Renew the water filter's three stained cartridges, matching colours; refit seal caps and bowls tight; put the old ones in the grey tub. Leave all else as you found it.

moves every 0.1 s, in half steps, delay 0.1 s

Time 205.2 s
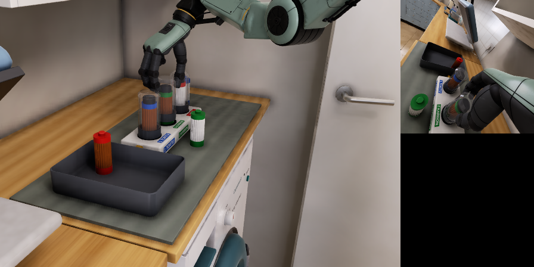C524 R478580508499600500422500438050t521520649i532589650m508590651r487551567e549529461

R501498501499524499500t499498500
R501498501500536500500t500496500i499501500m500502500
R501498501500552500500t499494500i499506499m500508499r500499504
R500500500500566500500t499497500i499507499r500499506
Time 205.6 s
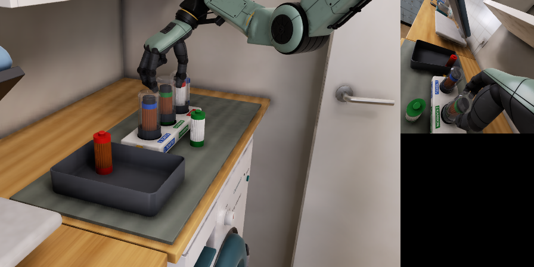C524 R478580509500600500412500452054t521518649i531592651m508591651r487551567e551533458

R500502497500572500500m500504500r500499506
R500502497500572500500t499501500i500501500r500499507
R499502499500570500500i500499500m500499500r500499506
R500502500500570500500r500499504
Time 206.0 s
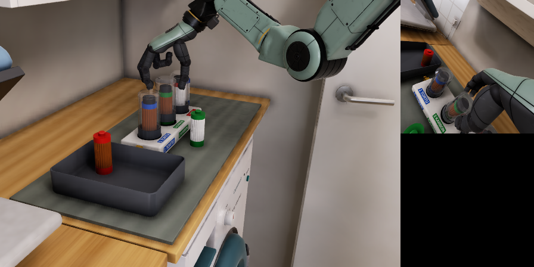C524 R479580509500600500400500509064t520515649i530598650m508598650r487549576e559546443

R501500499500570500500r500499502
R501500499501568499500
R499502499501556499500r500500501
R497504497501538499500
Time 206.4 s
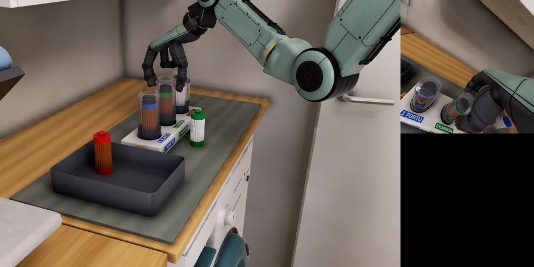C524 R479579509500600500415500552063t519515649i530597650m508597650r487548579e560550436

R499504499501520499500
hold
R500502500500500500500
hold
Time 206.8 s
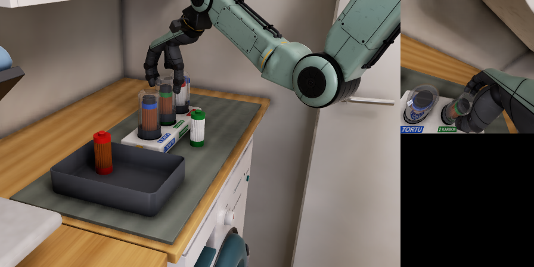C524 R478580509500600500426500567063t519515649i530597650m508597650r487549580e560551433

R500500500t500502500i500498500m500498500
Rt500505500i500495500m500495500
hold
Rt500504500i500495500m501495500
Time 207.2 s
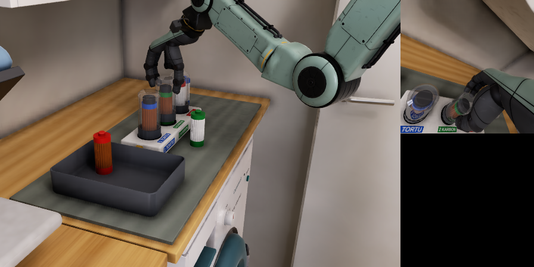C524 R478580509500600500426500567059t520517649i530595650m508595650r487549580e560551433

Rt500499500i500495500m501495500
Rm500495500
Ri501500500m500495500
Rt500505499i500499500m500498499
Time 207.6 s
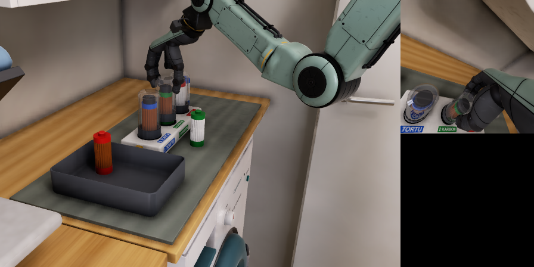C524 R478580509500600500426500567052t520518649i530590650m508589650r487549580e560551433

Rt501514498i500495499m500495498r500500497
Rt501522496i499490498m499491497r500500496
R500500500500496500500t501523496i499490498m499489497
R500500500500482500500t502523496i499488498m499487497r500500497
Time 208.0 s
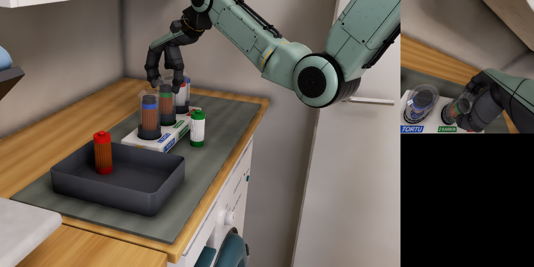C524 R479580508500600500426500567049t520520648i531588649m508588650r487549577e560551433

R500498500500466500500r500500497
R500500500500450500500t501523496r500500497
R500500500500436500500r500501497
R501498501499442501500r500501497
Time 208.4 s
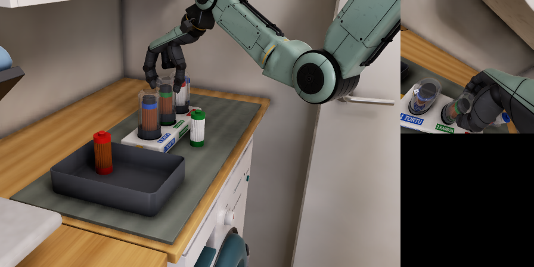C524 R478580509500600501412500547048t520520649i531588649m507586650r487549573e560550436

R501494501499454501500
R501492501500472500500r500501497
hold
hold
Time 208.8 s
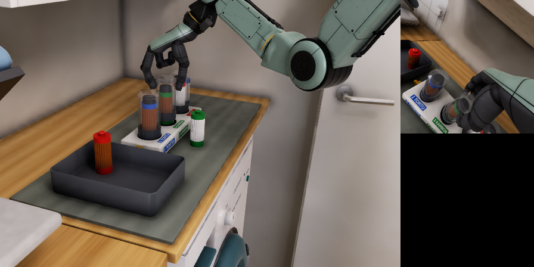C524 R478580509500600501401500514048t520520649i531588650m507587650r487550570e559546443

Rr500501499
hold
R500492500500504500500
R500476500500508500500
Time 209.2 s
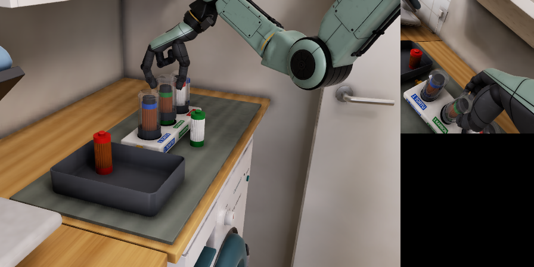C524 R479579509500600501401499513048t520520649i531588650m507587650r487551568e559546443

R500450497500516500500
R500424497499524499500
R500406500499530499500
R501396501500530500500
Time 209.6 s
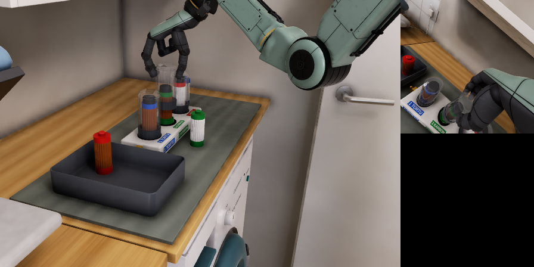C524 R479569508500600500403500525048t520520649i531588650m507587650r487551568e558545443

R523416506500528500500
R554448512499524499500t500523495m501488496
R582490515499520499500
R597524520500518500500
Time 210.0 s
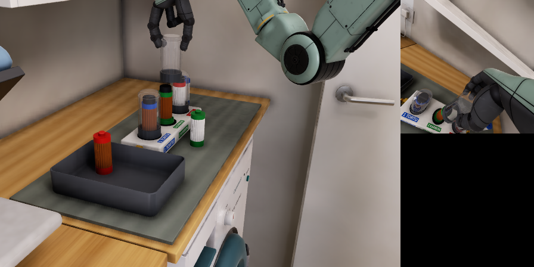C524 R484552510499600500411499545048t520520649i531588650m508587650r487551568e556544445

R599546521500516500500
R595554520499512499500
R576570515500510497500
R549590511500508497500
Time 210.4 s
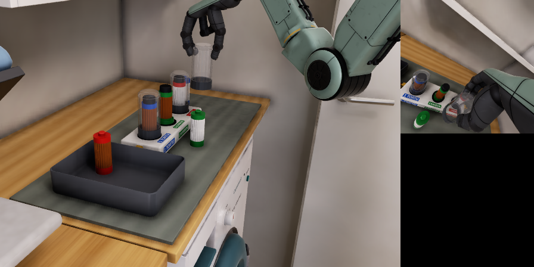C524 R505560514499600500417499555048t519520648i531587650m509587650r487551568e569551439

R527600505
R513600502500502500500
R506586500
R501568499501502499500
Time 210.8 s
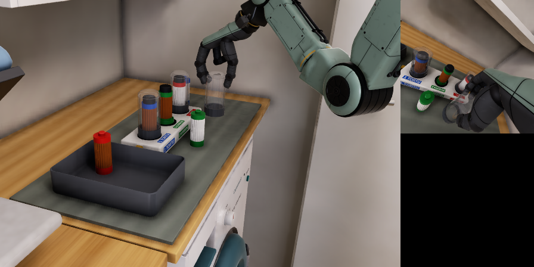C524 R512580515500600500419500558048t519520648i531587650m509587650r487551568e576555431

R500548500
R499532499
R499516499501500501500
hold
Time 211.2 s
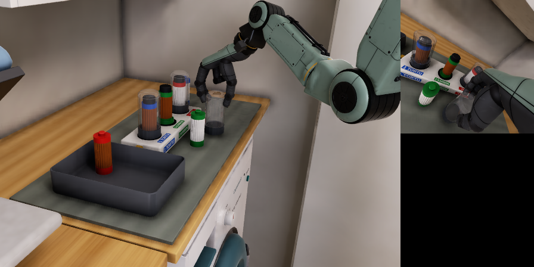C524 R513592515500600500419500559048t519520648i531587650m509587650r487551568e577557427

hold
hold
Rt502524496
R500502500t502522496i498491498m499490497
Rt501510499i499496499m500495499
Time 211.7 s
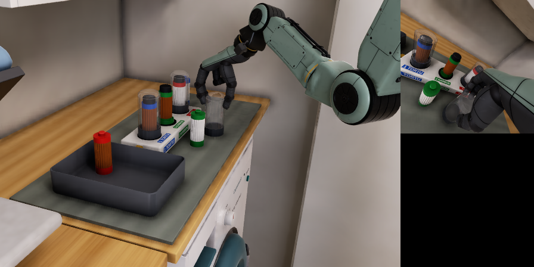C524 R513592515500600500419500559048t519520648i531587650m509587650r487551568e578557427

R500500500t499500500i501500500m501500500
Rt499499500i501500500m500501500
R500500503i500501500
Rt500500499m500501500
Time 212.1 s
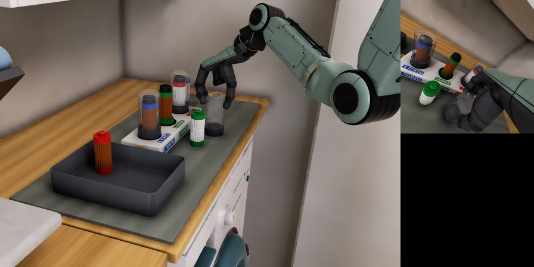C524 R513592515500600500419500559051t519518649i532588650m509588650r487551568e578557427

R500500500t500499500i499502500m500502500
Rt500495500i500506500m500507500r500499502
Rt500493500i500509500m500510500r500498506
Rt500496500r500499506
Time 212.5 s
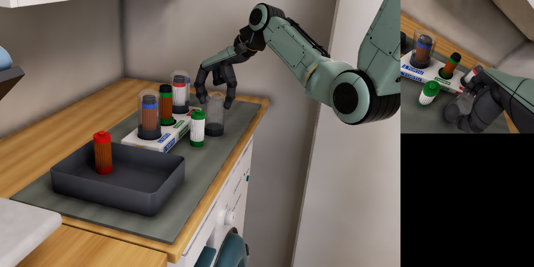C524 R513592515500600500419500559056t519516648i531591650m509591650r487551568e577557427

Rt501500500r500499507
Rr500499506
Rm499500500
hold
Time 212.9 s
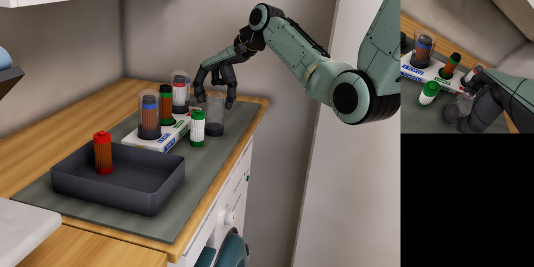C524 R513592515500600500419500559067t520513648i531598650m509599650r487549577e577557427

Rr500500501
R500498500
hold
R500484500
R500466500
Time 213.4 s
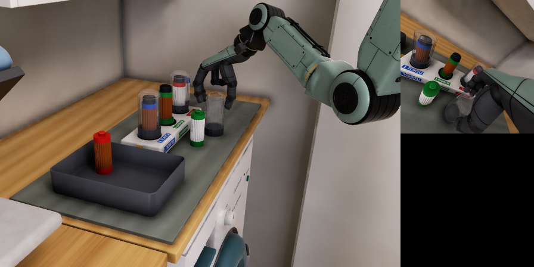C524 R513592515500600500419500559066t520513648i531598650m508599650r487549579e577557427

R497440500
R493414498500496500500
R466416494499494499500
R434436486499494499500
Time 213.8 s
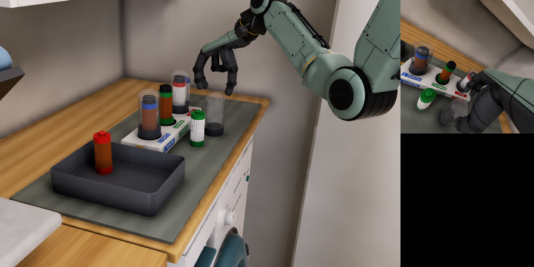C524 R512580515499600501419499558066t520513648i531598650m508599650r487549579e576555430

R407462479499494499500
R394482477500494500500
R398494479500494500500
R410500482499494501500
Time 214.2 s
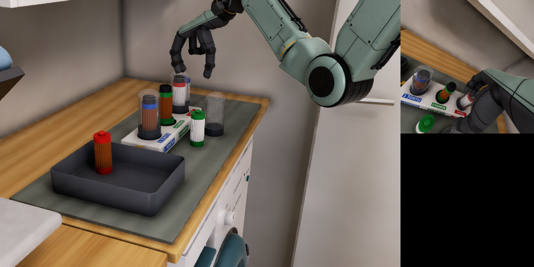C524 R494570512500600500416500555066t520513648i531598650m508599650r487549579e566551436

R437508486500496503500
R465518492
R486516497501498501500
R496506499
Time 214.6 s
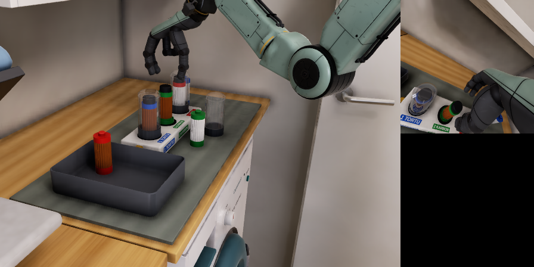C524 R479572509500600500415500552066t520513648i531598650m508599650r487549579e559548437

hold
hold
R500516500t500502501i499499501m500499500
R500530500t500505501i499495501m500496500
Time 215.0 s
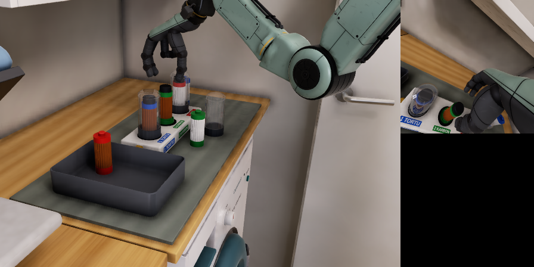C524 R478573509500600500414500552066t520513648i531598650m508599650r487549579e559549437

R501542499t500505500i500495500m500495500
R500546500t500504500i500495500m500495500
R500548500t499504500i500494500m500495500
R500544500t499504500m500495500
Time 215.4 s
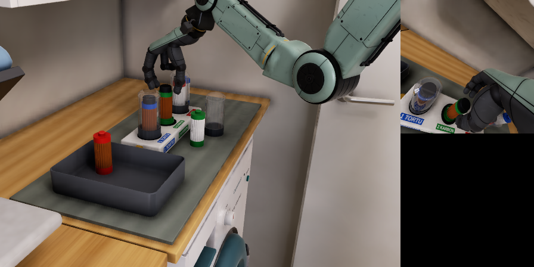C524 R478582509500600500414500552055t520519649i531592650m508593650r487549579e560550435

R500534500t500504500
R500520500t500503499i500498499
R501508499t501509499i500495499m500495499r500500498
Rt500501500i500501500m501500500r500500501
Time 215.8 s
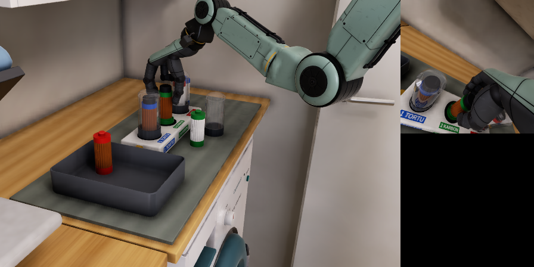C524 R478589508500600500414500552045t520524648i530587650m508589650r487549579e562551434

R500500500m500501500r500500501
hold
Rt500501500i500498500m500498500
Rt500505500i500495500m500495500
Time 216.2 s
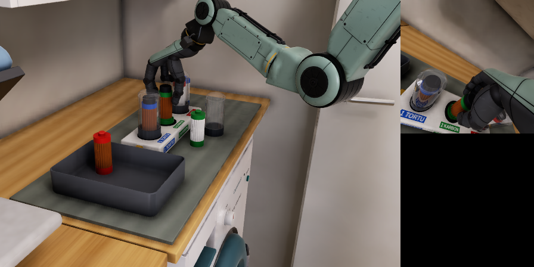C524 R478589508500600500414500552045t520524649i531589650m508589650r487549580e562551433

Ri500495500m500495500
Rt500504500i500495500m500495500
Rt500504500i500495500m500495500
Rt500504500i500495500m500495500
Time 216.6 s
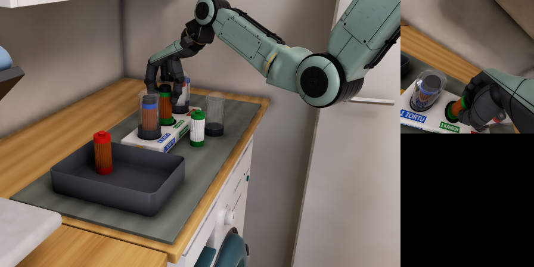C524 R478589508500600500414500552034t520529649i531582650m508582650r487549580e562551433

Rt500499500i500495500m500495500
Rt500501500i500499500m500499500
Rt500509498i500497499m500498499r500500499
Rt501517496i499495498m500496498r500500496
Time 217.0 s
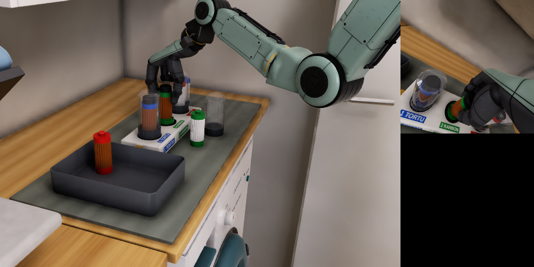C524 R478589508500600500414500552031t520529649i531579650m508578650r487549580e562551433

R500498500t502520495i499492498m500493497
R500486500i499491498m500492497r500500496
R500468500i499490498m500491497r500500497
R501446499r500500497
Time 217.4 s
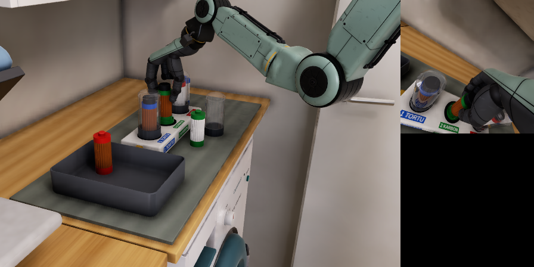C524 R478587508500600500414500552028t519532648i531579650m508579650r487549575e562551434

R502428493500498500500i498490497r500500497
R509422475499496501500r500501497
R519428454497494500500
R531458431499494499500m499492497r500501497
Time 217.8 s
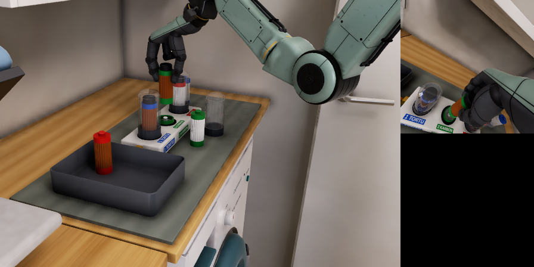C524 R480572505499600500413499550027t519532648i531579650m509578650r487549571e560550435

R535488416499494499500
R534508406499492499500
R530514404499492499500r500501498
R521518404499494499500
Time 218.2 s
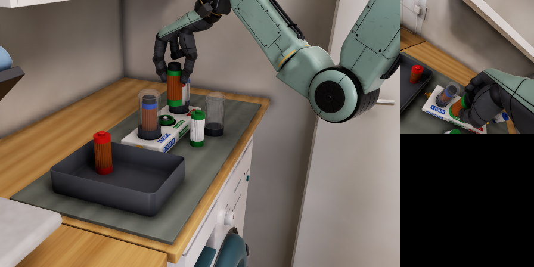C524 R487569486499600501411499545027t519532648i531579650m508578650r487550569e567555425

R513520404499494499500
R498520404499494499500
R484518404499494499500
R474518405497492500500
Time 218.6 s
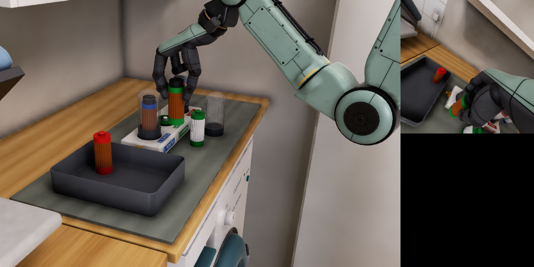C524 R488573465499600501409499542027t519532648i531579650m508578650r487551567e575559413

R471518408497492500500
R474520419
R477524430500496500500
R485524453499496501500
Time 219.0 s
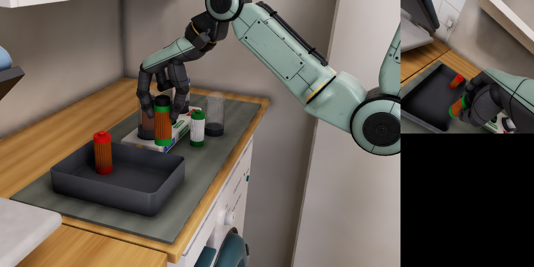C524 R482577447500600501408500538027t519532648i531579650m508578650r487551567e579560406

R493522473497496500500
R497512491
hold
hold
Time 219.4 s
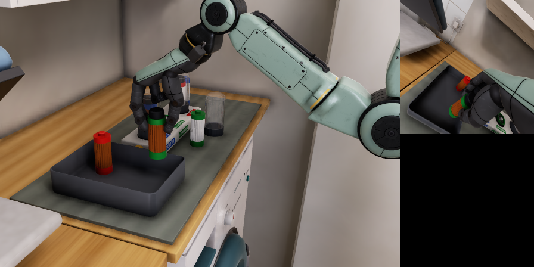C524 R480581441500600500407500536027t519532648i531579650m508578650r487551567e581561404

R500500500
R501502499
R500514500
R500528500
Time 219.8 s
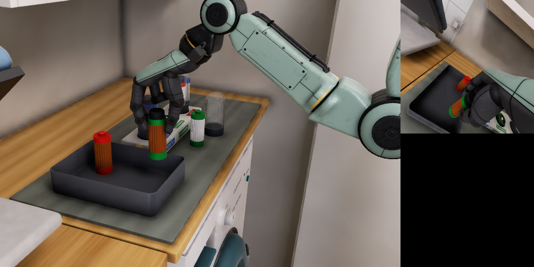C524 R480582441500600500407500536027t519532648i531579650m508578650r487551567e581561404

R500542500
R500550500501500501500
R501548499
R501544499
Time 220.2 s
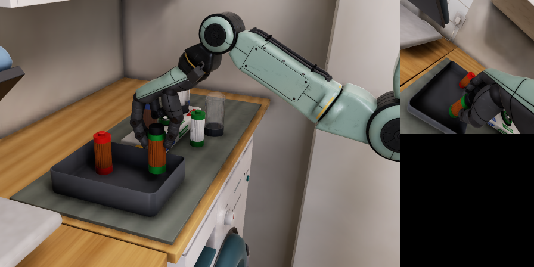C524 R480591441500600500407500536027t519532648i531579650m508578650r487551567e584561403

R500534500
R500520500
R500508500
R500502500
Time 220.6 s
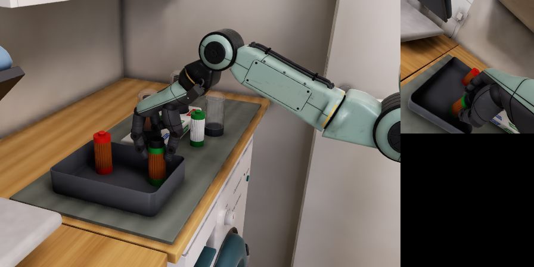C524 R480597441500600500407499536027t519532648i531579650m508578650r487551567e587561402

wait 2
Rt501509498i499495499m500496499
Rt500501500i500499500m500499500
Rt500499500i500501500m500501500
hold
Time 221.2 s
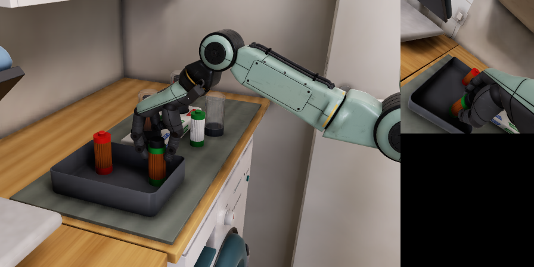C524 R480597441499600500407499536029t519531649i531579650m508578650r487551567e587561402

Rt500500499i500501500m500501500
Ri500502500m500502500
Rt500496500i500506500m500506500r500500501
Rt500491501i500508500m500510500r500498506
Rt500493501i500507500
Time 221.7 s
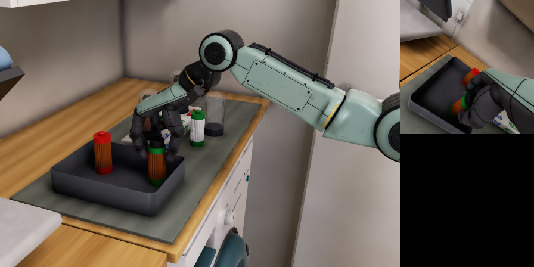C524 R480598441500600500407499536038t519527648i531584650m508584650r487551568e587561402

Rt500497500r500499507
Rr500499507
hold
Rr500500503
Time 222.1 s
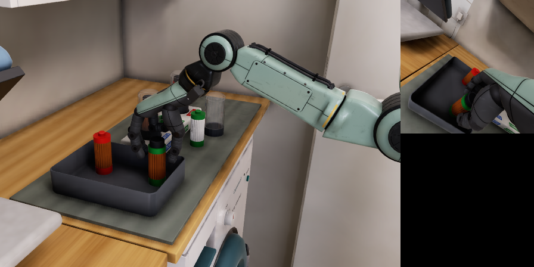C524 R480598441500600500407499536048t519522649i531590650m508590650r487548578e587561402

R500498500
Rr500500501
R500498500
R500488500
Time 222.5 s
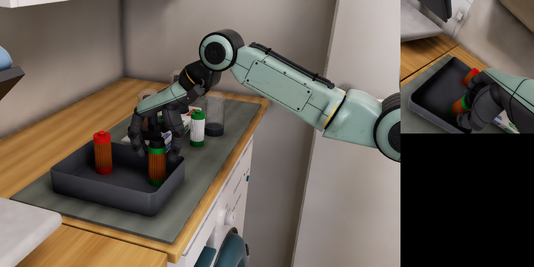C524 R480597441500600500407499536048t519523649i531590650m508590650r487548580e587561402

R500474500
R501452507
R507432518499502499500
R515434541499506499500
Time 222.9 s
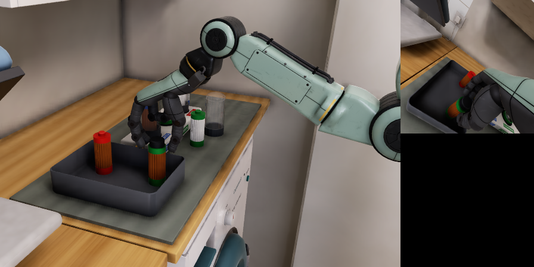C524 R480590442499600500407499536048t519523649i531590650m508590650r487548580e585561402

R527458571500508500500
R536478591500508500500
R537486595500510500500
R536486597501510499500
